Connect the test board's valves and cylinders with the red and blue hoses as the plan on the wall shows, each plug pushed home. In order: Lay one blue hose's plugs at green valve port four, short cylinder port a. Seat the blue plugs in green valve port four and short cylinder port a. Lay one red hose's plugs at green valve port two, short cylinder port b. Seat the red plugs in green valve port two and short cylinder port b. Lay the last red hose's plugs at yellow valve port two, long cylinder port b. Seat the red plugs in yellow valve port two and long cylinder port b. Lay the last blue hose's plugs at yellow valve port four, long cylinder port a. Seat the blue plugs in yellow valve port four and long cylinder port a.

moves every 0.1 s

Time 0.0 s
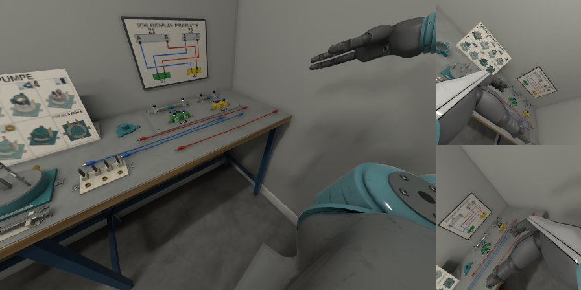C539 R559511343406530519529534590096t515488623i521606624m504606625e618545268 L425491278560509580576461447096t515512623i521394624m504394625e385536197 E454539

hold
R500499500 L500499500
R501496499e501494497 L501495499e501496500
R501491499e503487494 L501491499e503492500
R501487499e504482494 L501486499e504489499
R501483499e505479495 L501483499e505486498
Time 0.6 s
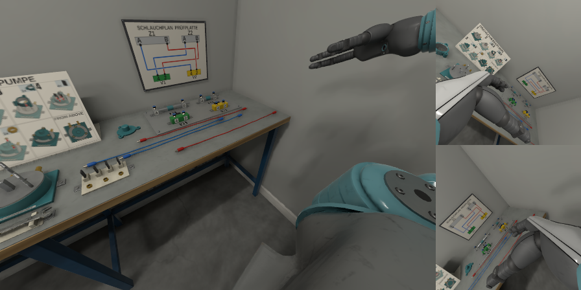C539 R559511344406529520529534590096t515488623i521606624m504606625e618543267 L424490278560509580576461447096t515512623i521394624m504394625e385536198 E454539

R500480500e505476496 L501480500e506482498
R500476500e505474498 L501476499e506479499
R500477500e505476498 L500477500e506480499
R500479500e505477498 L500479500e506481498
R500480500e505477497 L500480500e506482497
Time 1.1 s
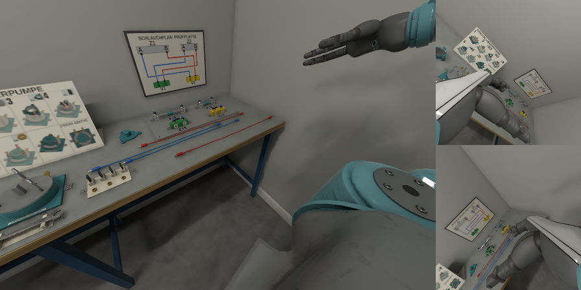C539 R555510347406529519529534590096t515488623i521606624m504606625e617540269 L421489282560509579576461447096t515512623i521394624m504394625e385536201 E454539

R500479500e505476497 L500478500501500501500e506481497
R500479500501500501500e505476497 L500478500e505480497
R500479500e505477498 L500479500500500500500e505480497
R500479500500500500500e505475499 L500479500e505480498
R500479500e504475499 L500480500e505481497
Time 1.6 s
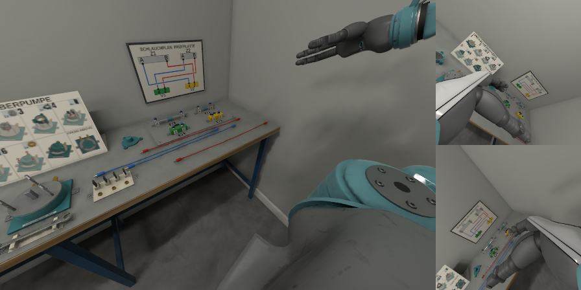C539 R552510350406529519529533590096t515488623i521606624m504606625e616539272 L417489285560509579576462447096t515512623i521394624m504394625e384537203 E454539

R500479500e504476499 L500480500e505480498
R500480500e504476498 L499480500e505480498
R500479500e504475499 L499479500e505479498
R500477500e504474499 L500478500e505478498
R500476500e504473499 L500477500e505477499
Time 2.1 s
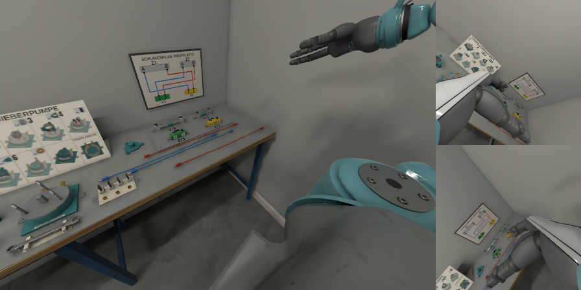C539 R549510353406529519529533590096t515488623i521606624m504606625e616536274 L415489288560509579576462447096t515512623i521394624m504394625e384537204 E454539

R500477501e503474499 L500477501e505478499
R500479501e503476499 L499479501e504479499
R500481500e503478499 L499481500e504481499
R499480500e503477499 L500480500e504480499
R499479500e503475499 L500479500e504479499
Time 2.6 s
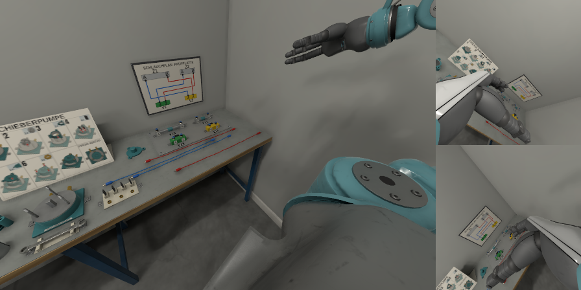C539 R546510356406529519529533590096t515488623i521606624m504606625e615535276 L412489290560509579576462447096t515512623i521394624m504394625e383538206 E454539

R500479500e503475499 L500479500e504479499
R500478500e503474499 L500478500e504478499
R500477500e502474499 L499478501e504478500
R500478501e502475500 L499479501e503479500
R499480501e502476500 L499480500e503480500
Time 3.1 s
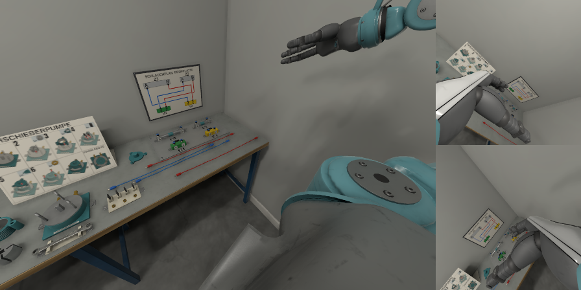C539 R544510358406529519529533590096t515488623i521606624m504606625e614534278 L410490293560509579576462447096t515512623i521394624m504394625e383539208 E454539

R499479500e502475499 L500479500e503479500
R500478500e502474499 L500478500e503478501
R500479500e502474498 L500479500e503479501
R500482501e502475497 L500482501499500499500e503482500
R500487500e502479497 L499487501e502486501
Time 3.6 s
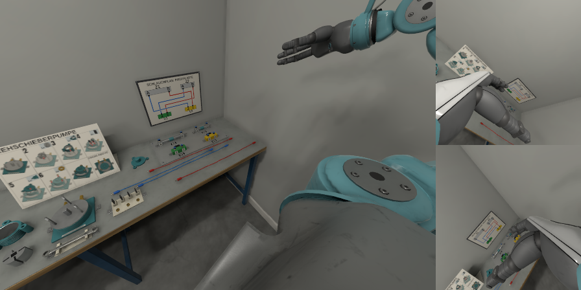C539 R542511359406529519529533590096t515488623i521606624m504606625e614531278 L408491294560509579576462447096t515512623i521394624m504394625e384540210 E454539

R500491500499500499500e501486498 L499491500
R499494500e500492500 L500495500
R499498500500500500500e500497499
hold
hold
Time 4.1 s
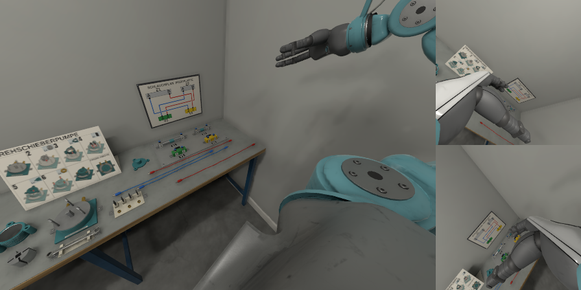C539 R542513360406530519529534590096t515488623i521606624m504606625e613532278 L407492295560509579575461447096t515512623i521394624m504394625e384542210 E454539

R501499500
hold
hold
Li498500500m500512501
L500500500i496500500m500543488
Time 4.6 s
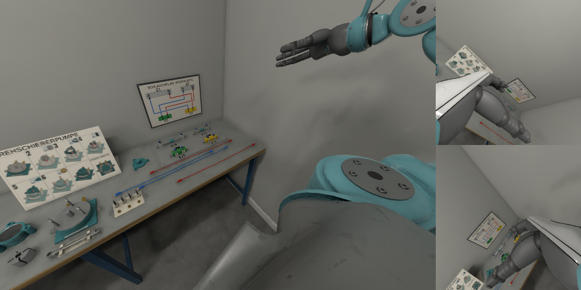C539 R542513360406530519529534590096t515488623i521606624m504606625e613532278 L407492295560509579575461447096t515512623i521394624m504396626e384542210 E454539

Li495500500m501559464
Lm502546454
Li498500500m502522464
hold
Lm500502493
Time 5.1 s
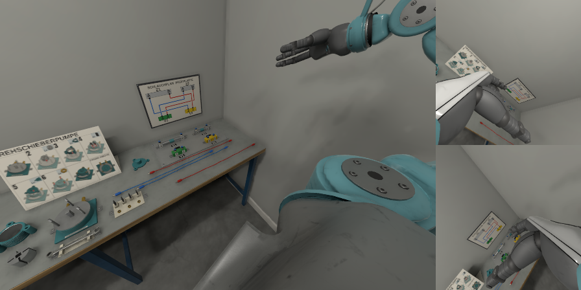C539 R542513360406530519529534590096t515488623i521606624m504606625e613532278 L407492295560509579575461447072t515512623i516395624m506456579e384542210 E454539

Lm500500495
Rm500499500 Lm500500496
Ri498500500m500488501
Ri496500500m500457488
Ri495500500m501442464
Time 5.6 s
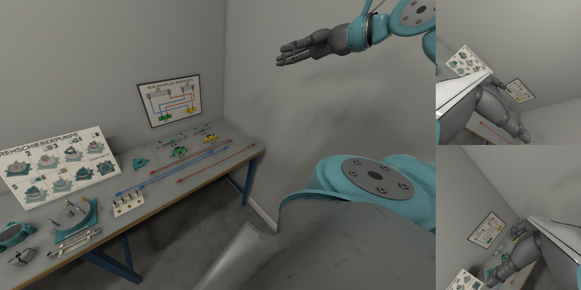C539 R542513360406530519529534590089t515488623i519605624m504578621e613532278 L407492295560509579575461447072t515512623i516395624m506456574e384542210 E454539

Rm502454454
Ri498500500m502478464
hold
Rm501498493
Rm500500495
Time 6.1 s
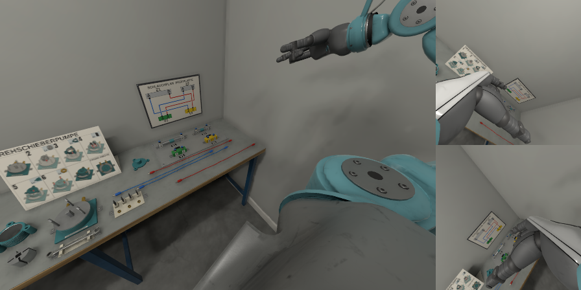C539 R542513360406530519529534590072t515488623i516605624m506544578e613532278 L407492295560509579575461447072t515512623i516395624m506456574e384542210 E454539

Rm500500496 E507501
E528506
E561513
E594519
E616524
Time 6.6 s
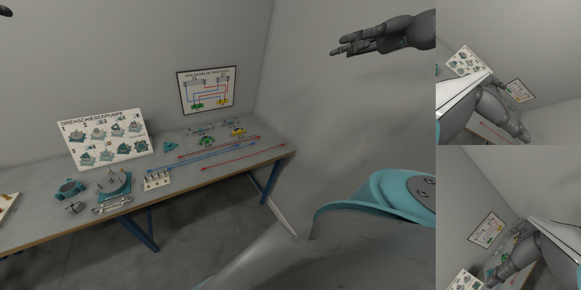C542 R570512348413530539548534581072t515488623i516605624m506544574e622531252 L424491313576509565562461432072t515512623i516395624m506456574e383541236 E466542

E624526
E614524
E588518
E552511
hold
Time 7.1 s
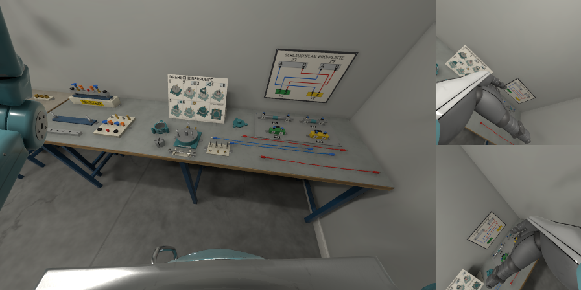C548 R624509292447530580584534543072t515488623i516605624m506544574e617528183 L483488341599509514516461410072t515512623i516395624m506456574e406538297 E499549

hold
hold
hold
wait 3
R499501502499499499500
R497504507497498496500
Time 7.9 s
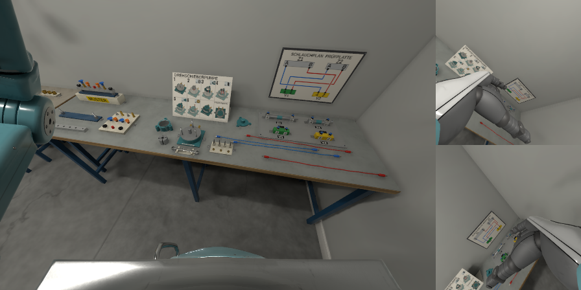C549 R625509290448531580585533542072t515488623i516605624m506544574e616528181 L485488341599509512515461409072t515512623i516395624m506456574e407538299 E500549

R494507513495496491500
R491511519493493487500
R489516524491491484500
R487521529489488481500e517491529
R485526532488486477500e519493536
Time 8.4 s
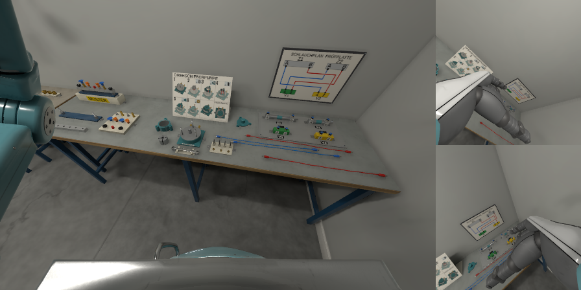C549 R620517300449554566584519550072t515488623i516605624m506544574e622523191 L485488341599509512515461409072t515512623i516395624m506456574e408538299 E500549

R482531535488483475500
R480536537488481474500
R478541537488479474500
R476545536488477474500
R475549534489476474500
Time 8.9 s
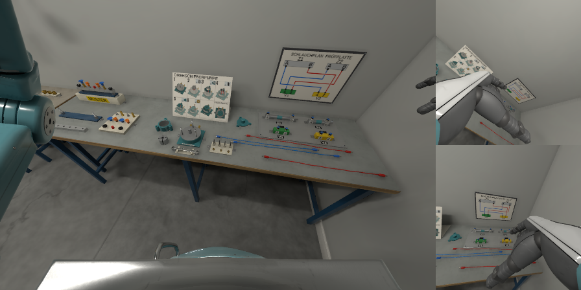C549 R609541320468590530560495580072t515488623i516605624m506544574e632523217 L485488341599509512515461409072t515512623i516395624m506456574e407538299 E500549

R474552532491476476500
R473554528493477478500
R473556523494477480500e498540544 Le500500499
R474557518494479483500e494548537
R476558513495482485500e489554530
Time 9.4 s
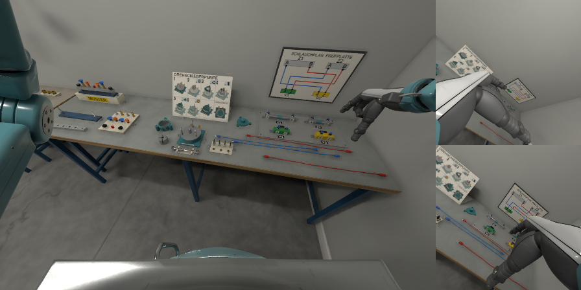C549 R596571332496600509519492598072t515488623i516605624m506544574e632543243 L485488341599509512515461409072t515512623i516395624m506456574e407537299 E500549

R478556507496484487500e484556522
R480555501495486489500e481557513
R484553496495489491500e478555505
R488550492495492492500e476552497
R491547488495495493500e475548492
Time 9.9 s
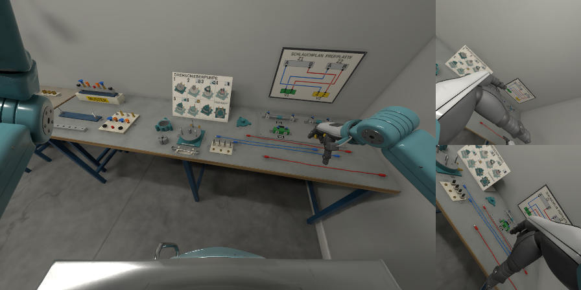C549 R588600331513599501497499600072t515488623i516605624m506544574e622572248 L485488341599509512515461409072t515512623i516395624m506456574e407537299 E500549

R494542485495497494500e475542488
R496537483495498494500e476535486
R497532483494499495500e478529485
R498527484495499496500e481523486
R500522486496500497500e485517488
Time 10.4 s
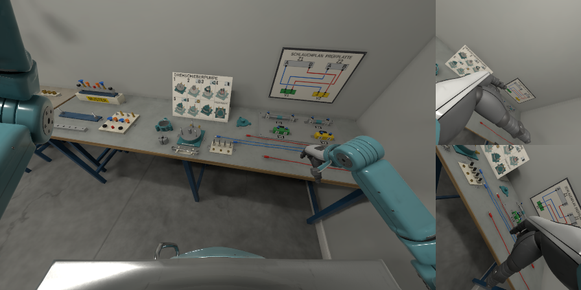C549 R586617322521597493494508599072t515488623i516605624m506544574e610590241 L485488341599509512515461409072t515512623i516395624m506456574e407537299 E500549

R500515489496500498500e489512491
R500509494e493507495
R500504497e497503498
Re499501500
hold
hold
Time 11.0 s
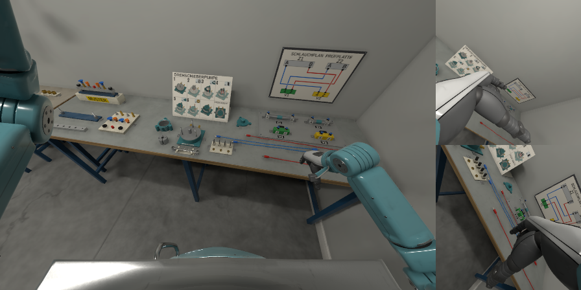C549 R586621319523597489495512599072t515488623i516605624m506544574e606594238 L485488341599509512515461409072t515512623i516395624m506456574e407537299 E500549

R500503498501500497500t500504501i499496501 L501511500500502503500t500496501i499504501
R500506495502499495500t500510501i499491501 L502523500499504507500t500490501i499509501
R500508492503499493500t500511501i500489501 L504534500498507510500t500489501i500511501
R500510490504499491500t500513500i500487500 L505541499498508512500t500487500i500513500
R500511489504499490500t500512500i500487500 L505546499498509514500t500488500i500513500
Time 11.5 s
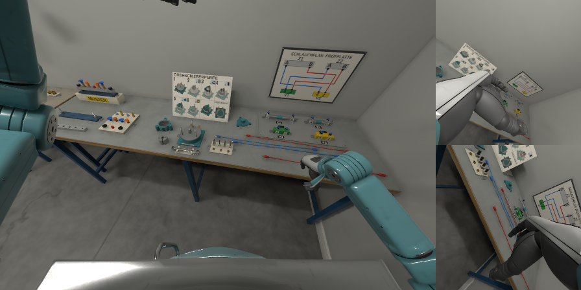C549 R587624316533594494494508599054t515499624i515593625m506544574e606594233 L486502340597522503512461409054t515501624i515407625m506456574e406542298 E500549

R501512488504499490500t500513500i500487500 L505547499498509515500t500487500i500513500
R501512489504499490500t500514500i500487500 L505547500498509514500t500486500i500513500
R501512489504499490500t500513500i500488500 L506547500498509514500t500487500i500512500
R500512489505499490500t500511500i500488500 L506547499498510514500t500489500i500512500
R500512488505499489500t500509500i500488500 L506547499498510514500t500491500i500512500
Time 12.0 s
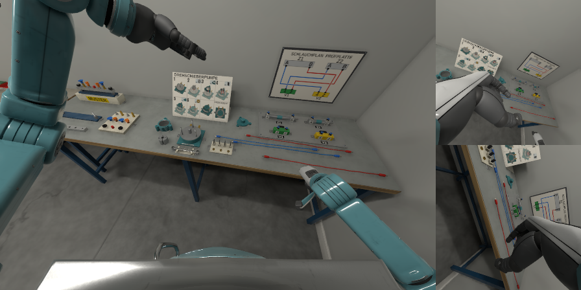C549 R588630310550587502494502600025t515518624i515574625m506544574e605595225 L489528339587547486506460409025t515482624i515426625m506457574e406550297 E500549

R501512488504499489500t500508500i500496500 L506548499498509515500t500492500i500504500
R501513488504498490500t500508500i500495500 L506548500498509515500t500492500i500505500
R501513489504498490500t500503499i500494499 L507546500498509514500t500497499i500506499
R501512490504499490500t502518495i503478494m500500498 L507545499498508514500t502482495i503522494m500500498
R501511490504500491500t500502500i500499500m500500501 L506541499498508512500t500498500i500501500m500500501
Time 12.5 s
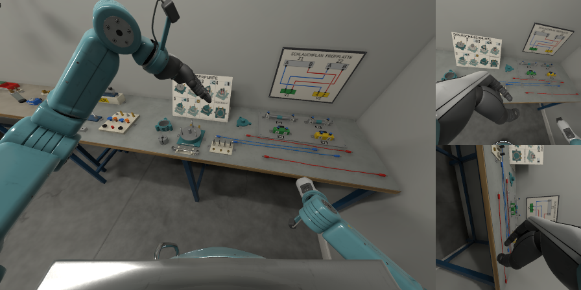C549 R589636305566575510491495599008t516529623i516561624m506544574e603596217 L491554338568567470502458409008t516471623i516439624m506457574e409555297 E500549

R500509491503499493500t501513497i502490497m500500499 L505536499498507511500t501487497i502510497m500500499
R500507493502499494500t499493502i498511503m500500501 L504529499499505509500t499507502i498489503m500500501
R500506494502499495500 L503523500499504507500
R500504497t499492502 L502513500t499508502
L501504500500501501500
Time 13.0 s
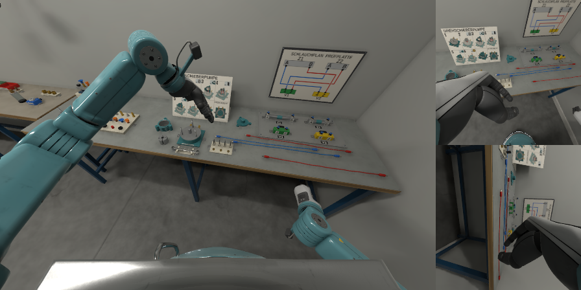C549 R589640301573567514489492599009t515530624i515564625m506544574e601596213 L493569338555575463500456410009t515470624i515436625m506457574e412557298 E500549

L500501500
hold
hold
B503497500
B509491499
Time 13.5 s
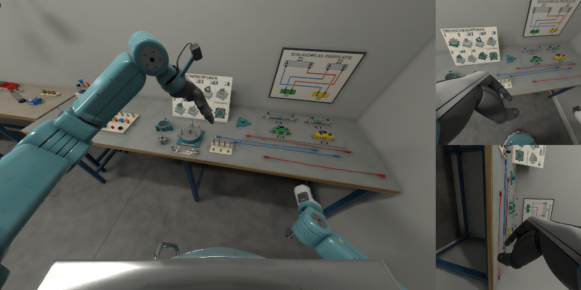C549 R590639301573567514489492599011t515529624i515565625m506544574e601596213 L493569338555575463499456410011t515471624i515435625m506456574e412557298 E500549

L501500501 B515484499
B521478499
B526473498
B531468498
B536463498
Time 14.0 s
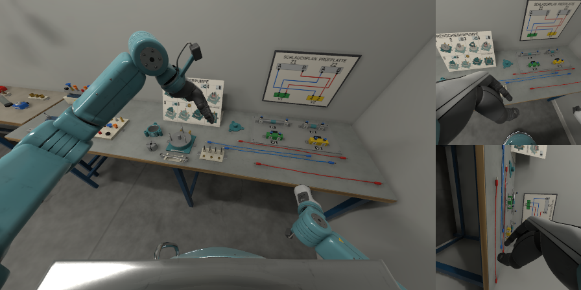C549 R590640301573567514489492599011t515529624i515565625m506544574e599596212 L493569338555575463499456410011t515471624i515435625m506456574e410557296 E500549

B540459497
B542455497
B544453497
B546452497
B547451497
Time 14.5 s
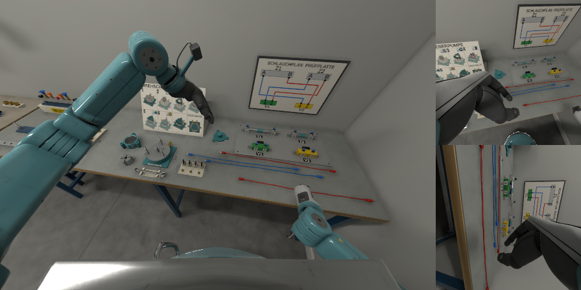C549 R589640301572568514489492599011t515529624i515565625m506544574e598596211 L493569338555575463499456410011t515471624i515435625m506456574e409557295 E500549

B547451497
B546452497
B544454497
B542457497
B539460497
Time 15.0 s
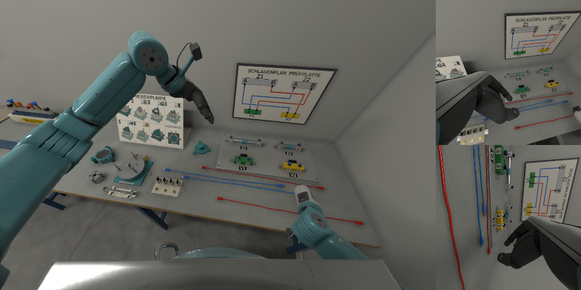C549 R589640301572568514489492599011t515529624i515565625m506544574e601596213 L493569338555575463499456410011t515471624i515435625m506456574e412557298 E500549

B535463497
B531468498
B526474499
B520479499
B514485499
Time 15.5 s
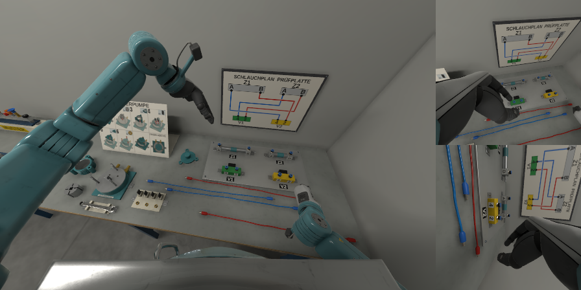C549 R589640301572568514489492599011t515529624i515565625m506544574e600596212 L493569337555575463499456410011t515471624i515435625m506456574e411557296 E500549

B508491499
hold
hold
hold
hold
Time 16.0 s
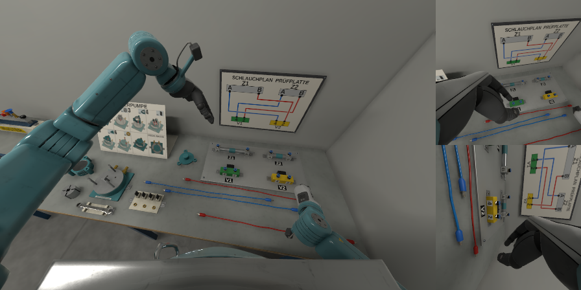C549 R589640301572567514489492599011t515529624i515565625m506544574e601596213 L493569338555575463499456410011t515471624i515435625m506456574e412557298 E500549

hold
hold
hold
R497500504499501499500 L499512500500502504500
R495501510498503499500 L499526501500504508500
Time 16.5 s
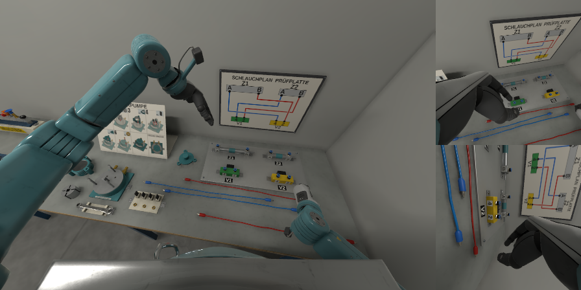C549 R589640303573567512490493599011t515529624i515565625m506544574e600597214 L493572338551577462499456410011t515471624i515435625m506456574e412558298 E500549

R493502515498505499500 L498538501500506512500
R491503517497505498500 L498545500500508515500
R490503518497505498500 L497549500500509516500
R490502517497505498500 L496550500500508516500
R492502514498505499500 L492548498501508516500
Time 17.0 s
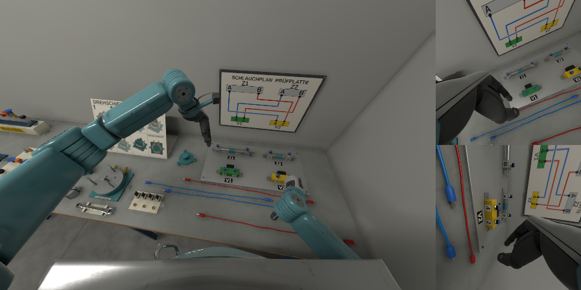C549 R584641311576565502499498600011t515529624i515565625m506544574e589605225 L490598337522587456499455410011t515471624i515435625m506456574e417562298 E500549

R493502510498505500500 L487544496503508517500
R495502505498504501500 L482540494505507516500
R496501502498503502500 L478537492506507516500
R498501498499503503500 L474533491507507516500e489505494
R499501495500503504500 L472530490508507515500e486504493
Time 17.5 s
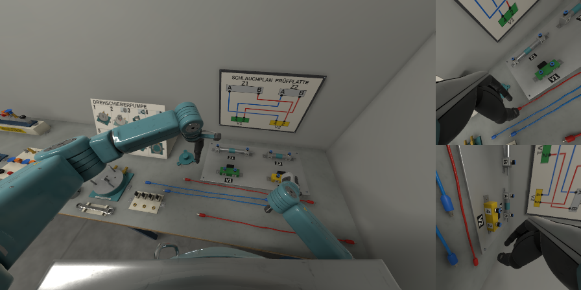C549 R582642312573568494506501600011t515529624i515565625m506544574e584607229 L477618334489593465498465406011t515471624i515435625m506456574e416566296 E500549

R501501492500503504500 L469528489509507514500e483505491
R502500490500503504500 L467527487509507514500e481506490
R502500489500502505500 L465524486510506514500
R503501487500502505500 L464523486510506514500
R503502487501502505500 L463523486510506514500
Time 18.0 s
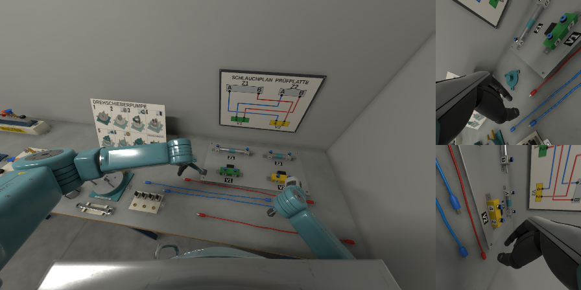C549 R583643306567574491511502599011t515529624i515565625m506544574e585607224 L457632328462591485494481402011t515471624i515435625m506456574e406569290 E500549

R503504486500502505500 L463525487510506514500
R503505487500501504500 L465526487510506513500
R503507489500501504500 L468526488509506512500
R502509491500501504500 L473525490508505510500e492507489
R502511492501501503500 L479524492506504508500e496506492
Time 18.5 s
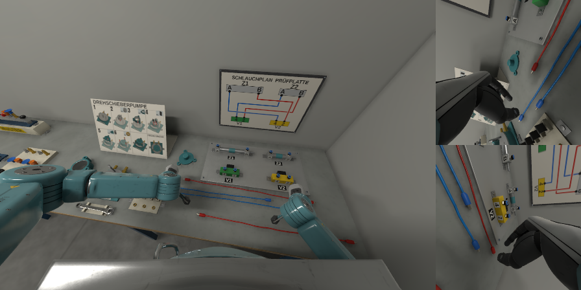C549 R584646300561579491513502599011t515529624i515565625m506544574e588605218 L440645323443582505486496401011t515471624i515435625m506456574e398574282 E500549

R501512495 L487520495504502505500
R501512497500501501500 L493516497502501503500
R500508499 L497509499
hold
hold
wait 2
